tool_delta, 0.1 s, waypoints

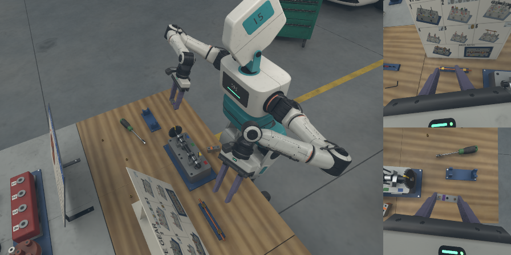R -135 878 994, -32 94 -12, -39 -1 92, 64. L 71 833 435, -37 82 -43, -66 10 75, 50. Base. Camera 1025, -4 73 68, 100 5 0

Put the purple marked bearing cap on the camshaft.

R511444488511500473490 L500500500500500500500 B500500500
